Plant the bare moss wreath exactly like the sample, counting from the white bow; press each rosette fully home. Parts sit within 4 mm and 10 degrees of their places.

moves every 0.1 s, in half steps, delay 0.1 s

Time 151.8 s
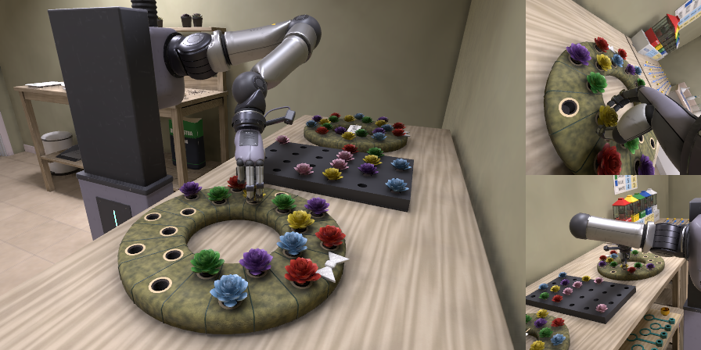C524 R499570382499600500500500400037t512516604i520565605m505566605r491536548e529499467

hold
Rt501504500i499497500m500497500
R499498504t500501500i500499500m500499500
R499496504t500499500i500501500m500501500
Rt500498500i500502500m500502500
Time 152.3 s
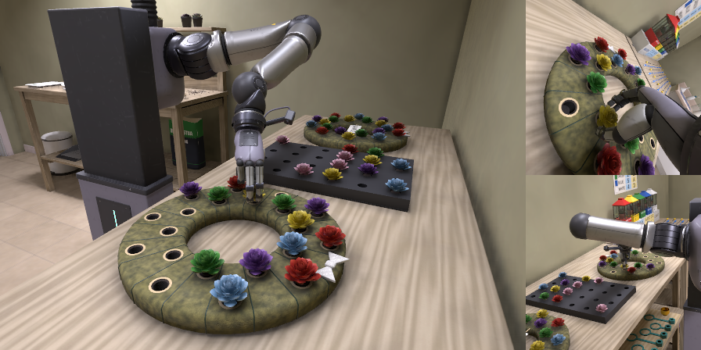C524 R499570382500600500500500400040t512514604i520566605m505567605r491536548e529499467

R500494502t500497500i500503500m500503500
R500490502t501492500i500507500m500507500r500499502
R498482502t501491500i500508500m500509500r500499504
R498472502t501493500i500505500m500505500r501498505
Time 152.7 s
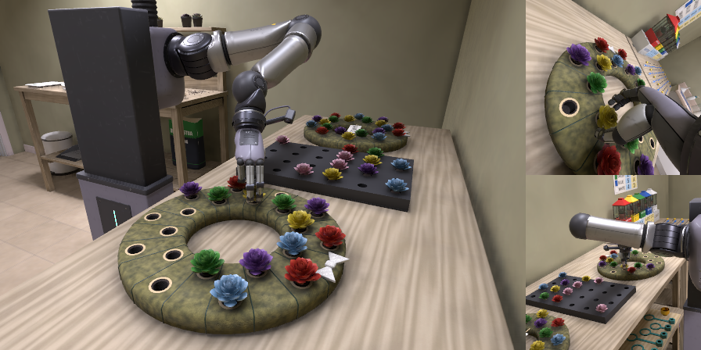C524 R500569382500600500500500400048t512510604i520571605m505571606r491535548e529499467

R500454502t500497500m500501500r501499505
R507438503500498500500
R522422505500492500500r500500502
R541412509500486500500
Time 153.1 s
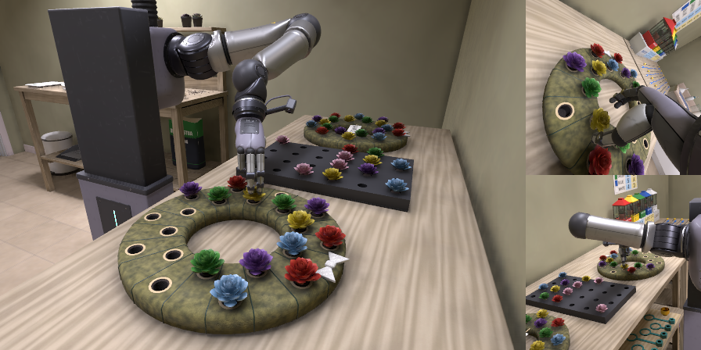C524 R500563382500600500500500400059t513504604i520576605m505576606r492534554e529498469

R575416516500476500500r500500501
R605430521500466500500
R631458526500458500500
R643480527500452500500
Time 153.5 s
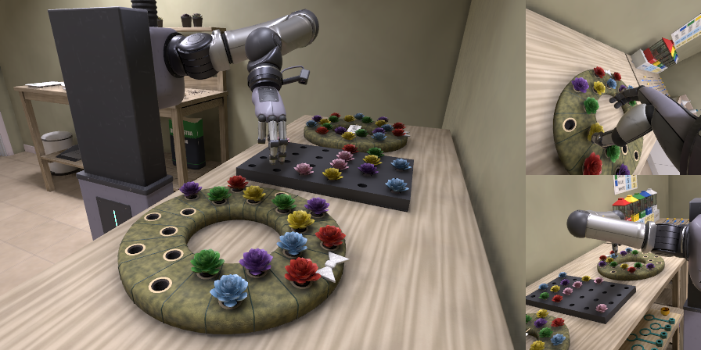C524 R508550383500600500510500400059t512504604i520576605m505576606r492534555e528495477

R650496528500450498500
R650506530500450498500
R646528529500452498500
R637552526500454500500
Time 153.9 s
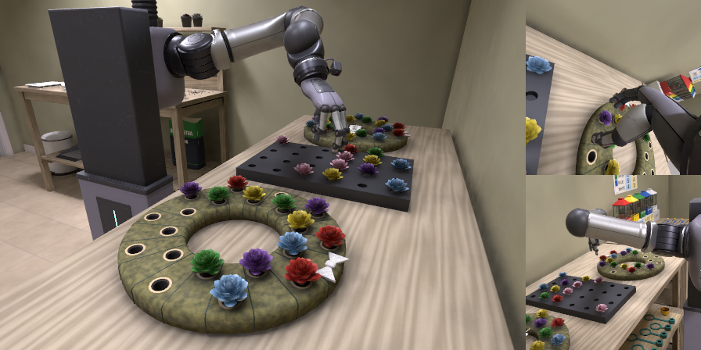C524 R536547388499600500540500408059t512504604i520576605m505576606r492534555e527493482

R624570523502460498500
R612574522500464498500
R597562519500468498500
R582546516500472498500
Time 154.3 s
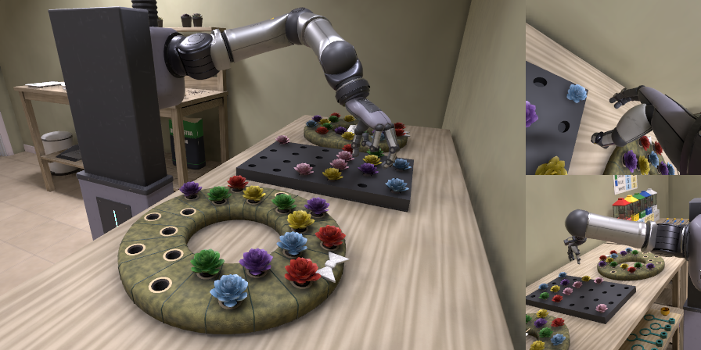C524 R559557392500600500562500421059t512504604i520576605m505576606r492534555e528494480

R564528512500478498500
R547516510500484498500
R526508506
R511506504500496500500
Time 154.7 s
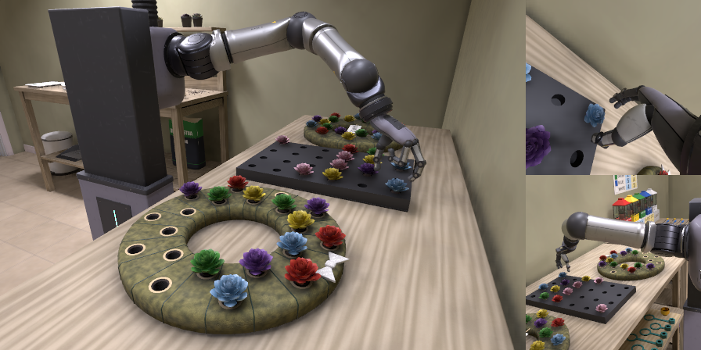C524 R572564395500600500573500431059t512504604i520576605m505576606r492534555e529497476

R500504502
hold
hold
hold
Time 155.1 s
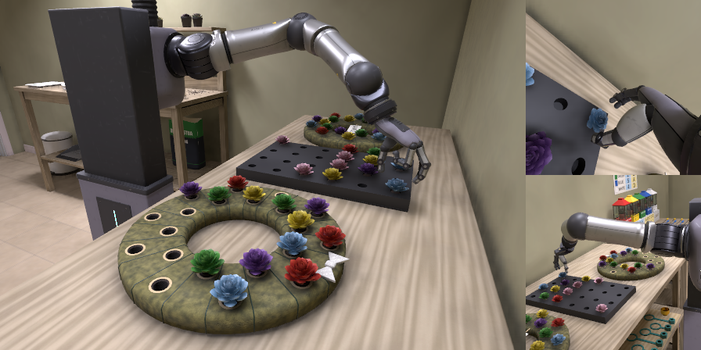C524 R573565395500600500574500433059t512504604i520576605m505576606r492534555e529497475

hold
R497520503t500505500i500496500m500496500
R497540505t500506500m500495500
R497540505i500495500m500495500
R498524502t500505500i500495500m500495500
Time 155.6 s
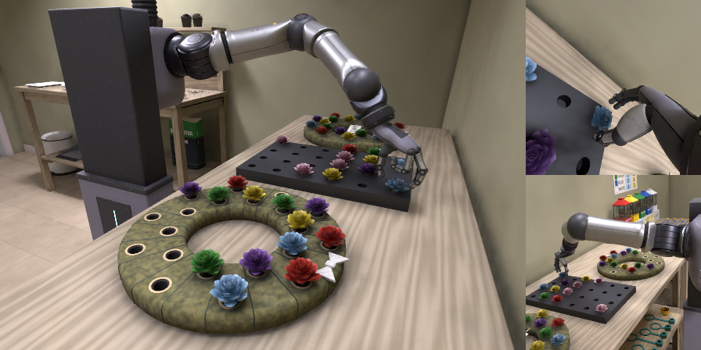C524 R573569395500600500574500433052t513508604i520572605m505572606r492534555e529498474

Rt500505500i500495500m500495500
Rt500505500i500495500m500495500
Rt500504500i499500500m500500499
Rt500501500i499499500m500498499
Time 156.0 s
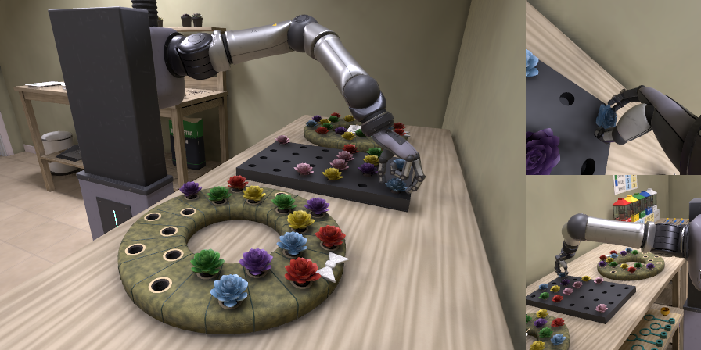C524 R573571395500600500574500433043t513512604i521568606m505568606r492534555e529499473

Rt500506500i499497500m500496499r500500498
R498494502i500496500
R498482502t500507499i500496499r500500497
R497464503i500495499m500496499
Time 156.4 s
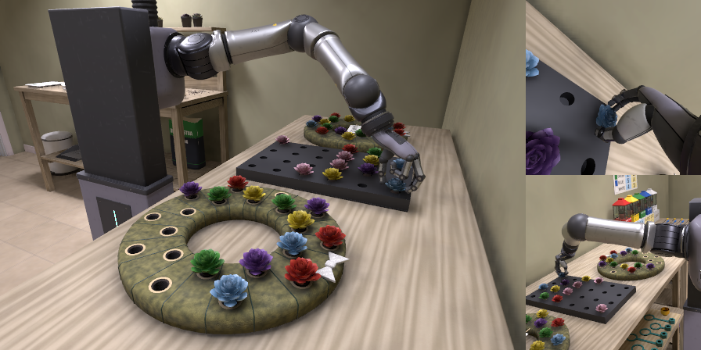C524 R573571395500600500574500433042t513513605i520567606m505567605r492534554e529498473

R492442502t500507499m500496500r500500498
R484424500r500500498
R458414495500502500500i500497500r500500498
R426416492e494478526
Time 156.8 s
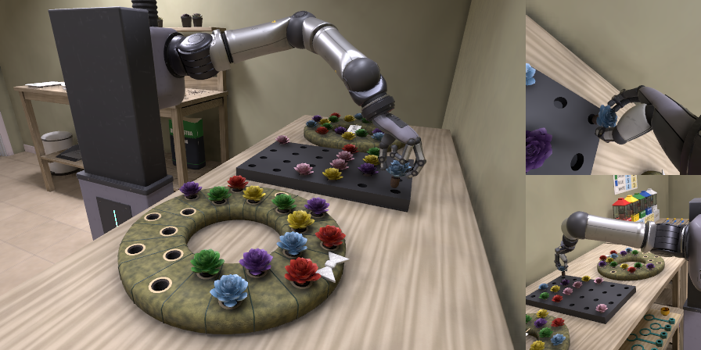C524 R572561395500600500574500433040t512514604i520566605m505566605r492534551e529496476

R389436488500502500500r500501498e494480520
R361458484500504500500t501507499i500496500m500496499
R346482481
R342498482500504500500
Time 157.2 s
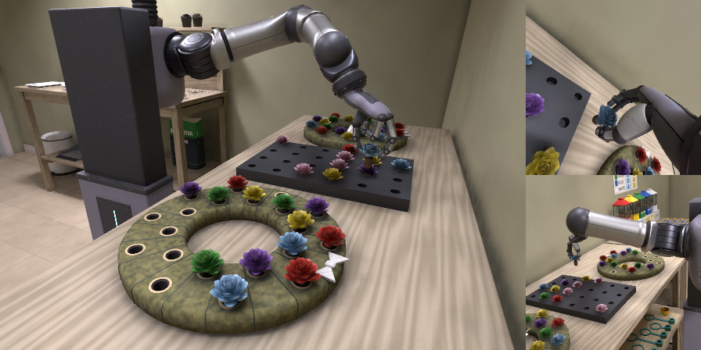C524 R553551393500600500573500431038t512514604i520565605m505566605r492535549e528492479

R347512483
R357520483500504500500
R376520485
R397518488
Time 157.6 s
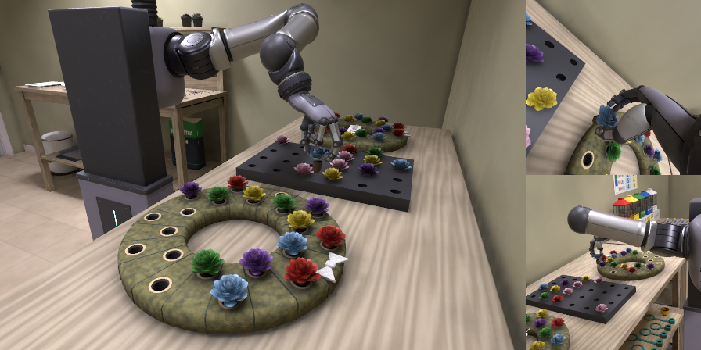C524 R527553390501600500571499430037t513515604i520565605m505565605r492535549e528492474

R421510493500502502500
R444506496
R467506499
R485506499
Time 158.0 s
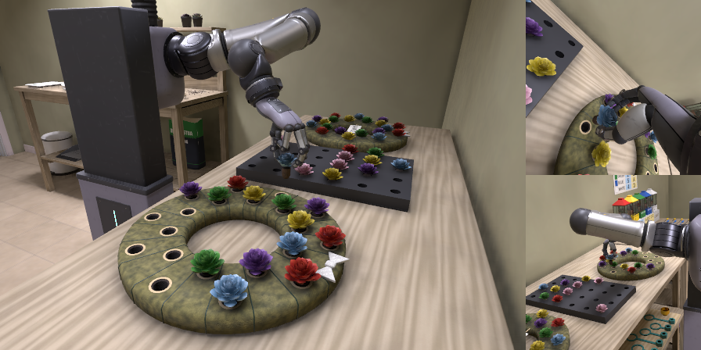C524 R515555388500600500571500429037t513515604i520565605m505565605r492535549e528495467

R494504501
R498502502
hold
hold
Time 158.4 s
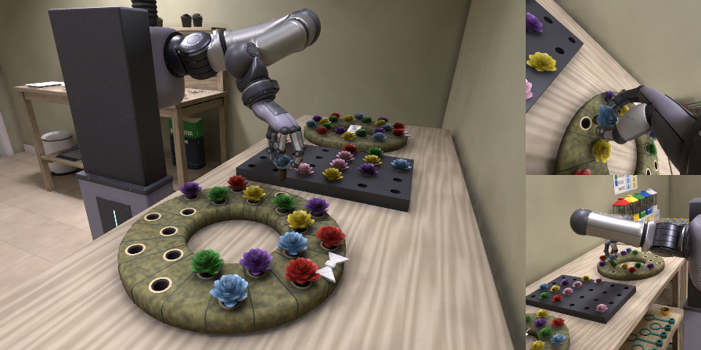C524 R513556388500600500571500429037t513515604i520565605m505565605r492535549e528496466

Rt500507500i499496500m500496500r499501499
R498502502
R498516502
R498536502
R498548502
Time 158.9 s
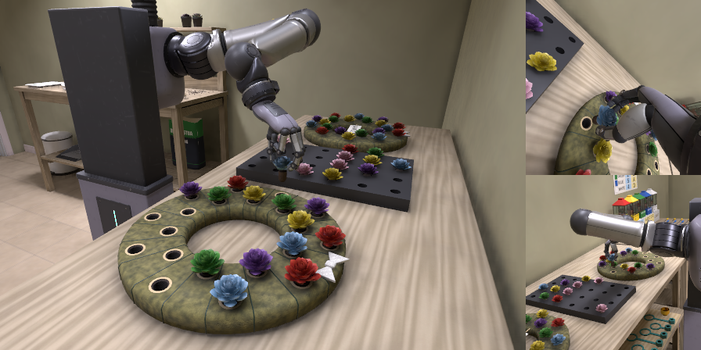C524 R513557388500600500571500429036t513515605i520564606m505564606r491536548e528496466

R498552502
R498546502
R498538502
R498528502
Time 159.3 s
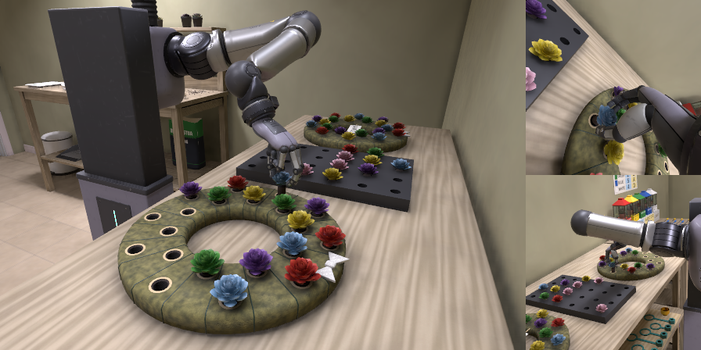C524 R513566388500600500570500429036t512516605i520564606m505564606r491536548e528497463

R498520502
hold
hold
hold
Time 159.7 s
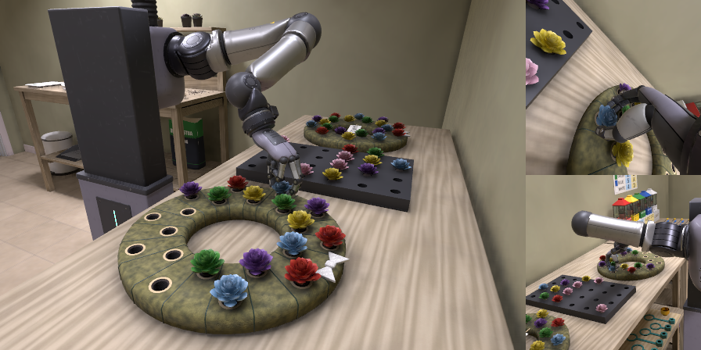C524 R513570388500600500571500429037t512515605i520565606m505565606r491536548e528498462

hold
Rt500504499i500498499m500498499
R498498502t500501500i500499500m500499500
Rt500499500i500501500m500501500
R498496502t500499500i500502500m500502500
R498494502t500498500i500503500m500503500
R498490502t500493500i500507500m500507500r500499502
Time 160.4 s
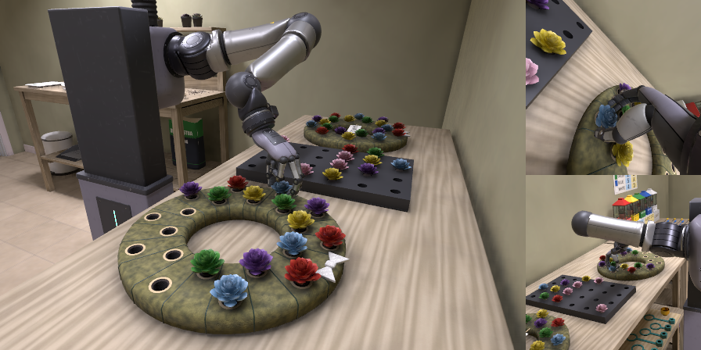C524 R513570388500600500570500429044t512511605i520568606m505568606r491536548e528498462

R500482502t501491500i500508500m500509500r500499504
R500472502t501493500i500505500m500505500r501498505
R501454504r501499505
R504438507t500500499
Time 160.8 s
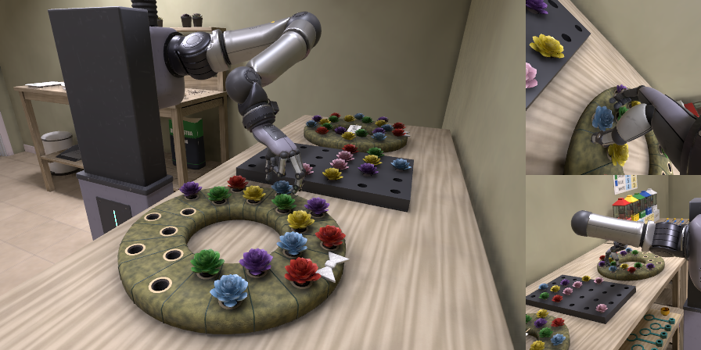C524 R513567388500600500571500429059t513504605i520575606m505576606r491534551e528498463

R516420515500502500500r500500502
R535410527500504500500
R562416546500506500500r500500501
R588428562500510500500m500500499
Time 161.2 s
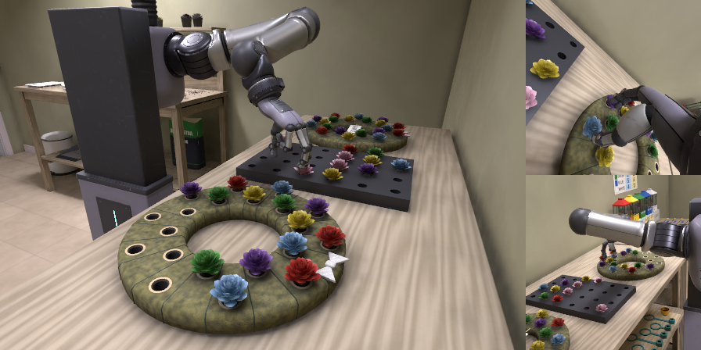C524 R517553390500600500570500428059t513504604i520576606m505575606r492534555e528494469

R608454580500512500500
R621478590500512500500
R624496595500512500500
R624506595500512498500
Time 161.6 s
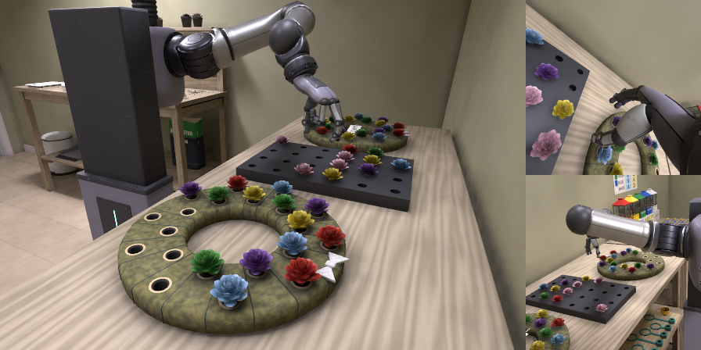C524 R535546404500600500565500424059t513504604i520576606m505575605r492534555e525489490

R617528590500512498500
R610554586500512498500e484538565
R598572580500512500500
R589576574500510500500
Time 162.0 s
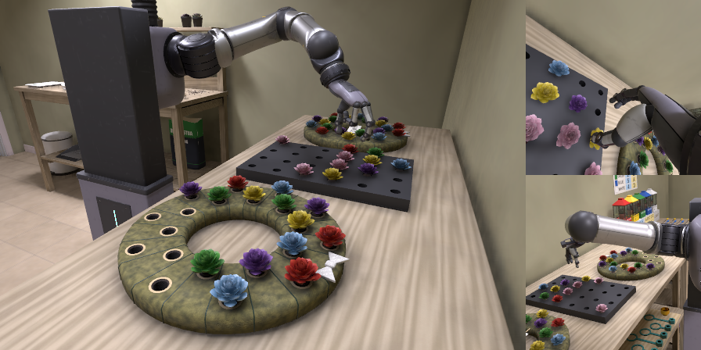C524 R553550417500600500560500420059t513504604i520576606m505575605r492534555e521491505

R576564565500508500500
R564548555500506498500
R550528542500506498500
R538514532
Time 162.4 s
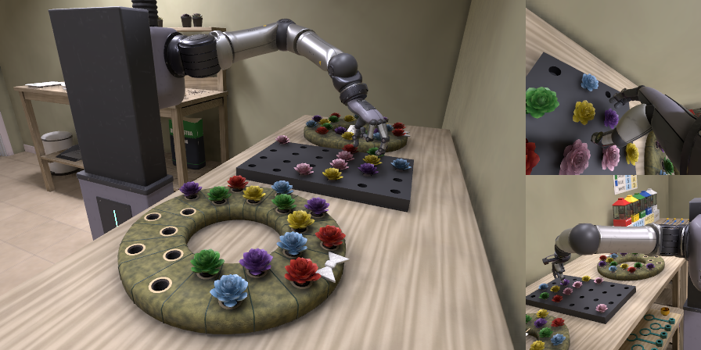C524 R569563430499600499555500416059t513504604i520576606m505575605r492534555e520499511

R521508520
R508506510
R500504502
hold
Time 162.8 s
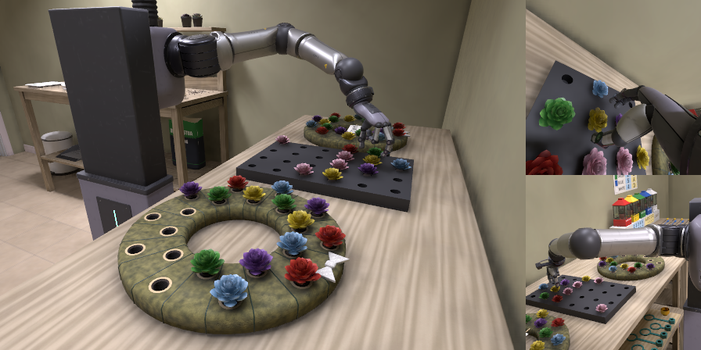C524 R573565433500600499554499416059t513504604i520576606m505575605r492534555e519501513

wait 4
R496498499
hold
hold
hold
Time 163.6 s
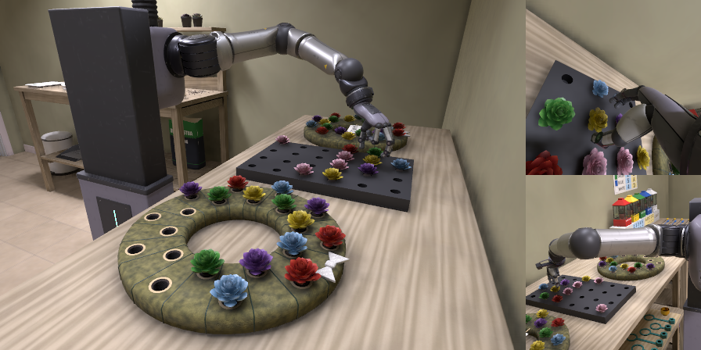C524 R573565433500600499554499416059t513504604i520576606m505575605r492534555e519501512

R496520501t500506500i500497499m500496500e503512497
R494540501t500507500m500495500e505520497
R494540501i500496500e505520497
R496524501t500506500i500494500m500495500
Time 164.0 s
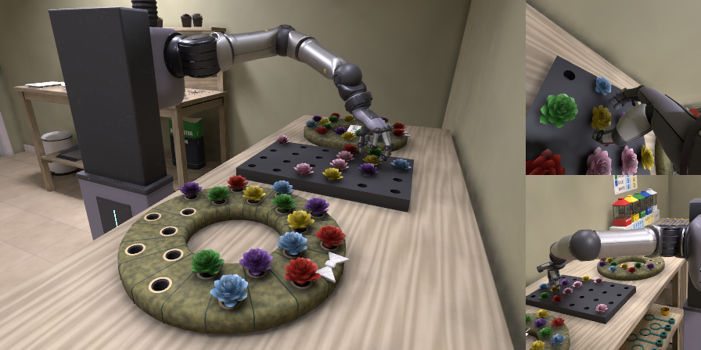C524 R572569433500600499554499416051t513509604i520573605m505572605r492534555e520503512

Rm500495500
R498500500t500504500i500495500m500495500
Rt500499500i499500500m500495500
Rt500503500i499498500m500499500
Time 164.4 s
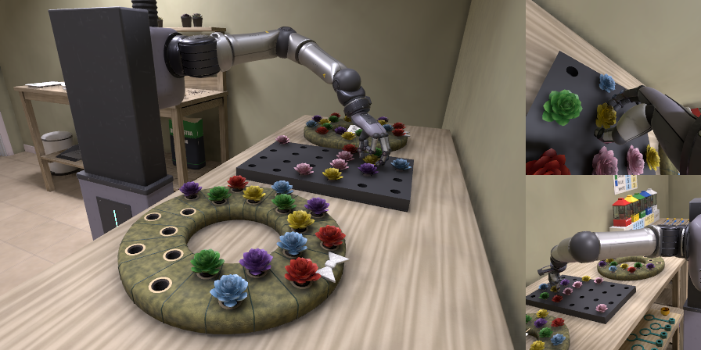C524 R572571433500600499554499416043t513512604i520568605m505567605r492534555e520504512

Rt500508500i499497500m500498500r500500498
R498496500m500499500
R498480500i500496500m500497499r500500497
R498462500t500507499i500495500m500496499
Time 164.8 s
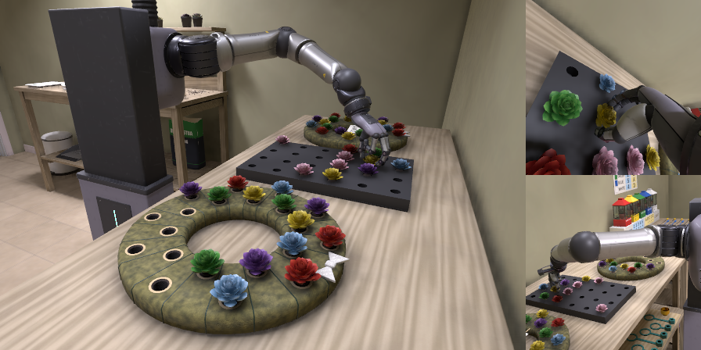C524 R572571433500600499554499416041t513513605i520568605m505567605r492534554e520504512

R493436495500502500500r500500498
R485420487500506500500r500500498
R466412460502512500500e500474492
R446416434500520500500r500500498
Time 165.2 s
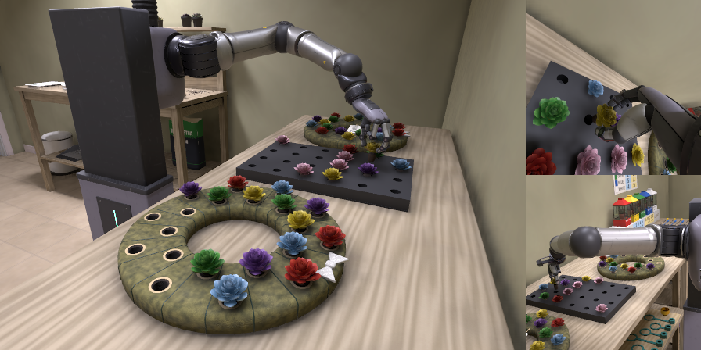C524 R571560432500600499552499415039t513514604i520567605m505566605r492534551e519500513

R421440403500530500500
R401466387500536500500
R385486380500538500500t500507499i500496499m500496499r500501499e529490436
R377494384500540500500e529500430
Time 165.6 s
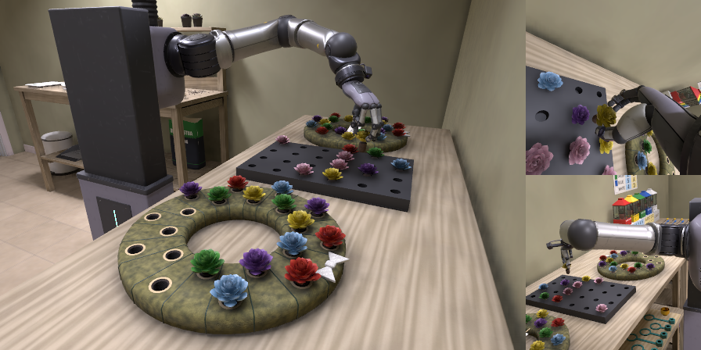C524 R558551416500600500537500407038t513515604i520566605m505566605r492534550e521496507

R371498390500540500500e529506428
R368498395500540500500
R361498402500540500500m500497500r499501499
R357498409498540500500
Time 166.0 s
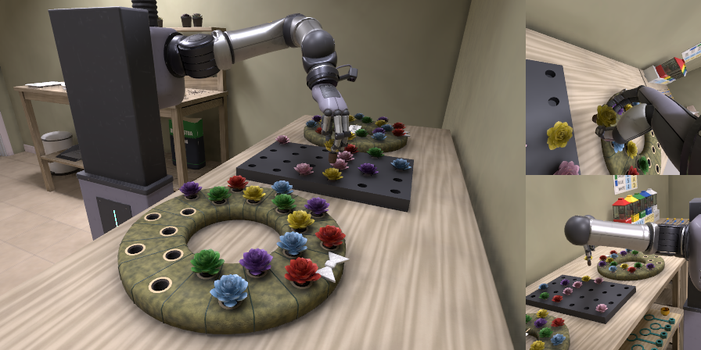C524 R536550396500600500514500401037t513515604i520565605m505565605r492535549e526496494

R352500418498540500500
R348500426498540500500
R344502435500540500500
R343506441500540500500
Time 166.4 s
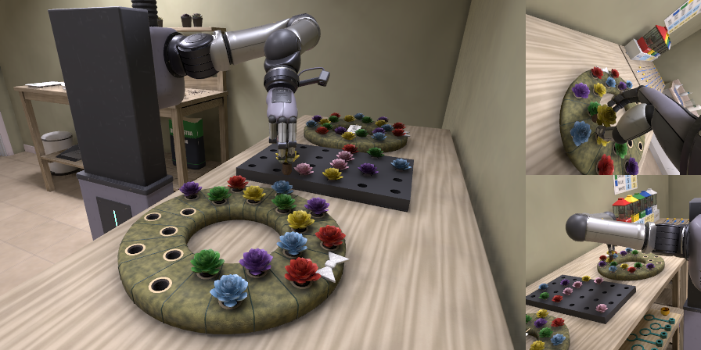C524 R511551382500600500490500401037t513515604i520565605m505565605r491536548e529497479

R345512451498538502500
R352518462498536502500
R369518472498532500500
R387516482500528500500
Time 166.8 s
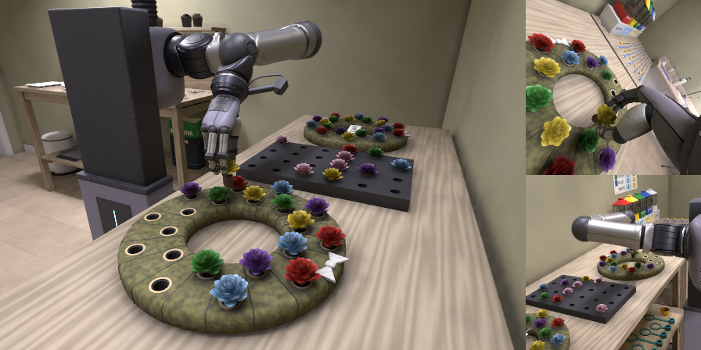C524 R484553373500600500468500405037t513515604i520565605m505565605r491536548e529503461

R415508488500520500500
R439504493500514500500
R467504497498508500500
R484506502
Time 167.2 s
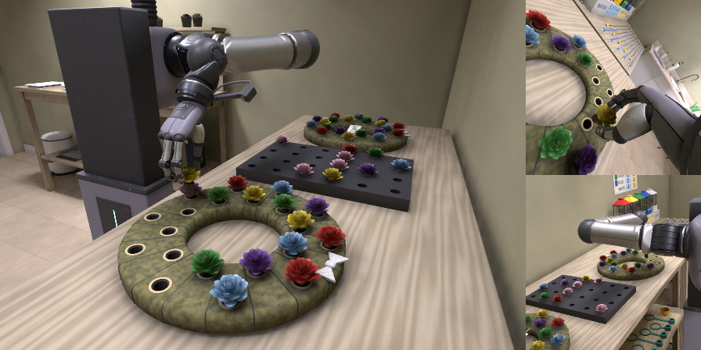C524 R470555370500600500457500410037t513516604i520565605m505565605r491536548e526508450

hold
hold
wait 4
R501500504
hold
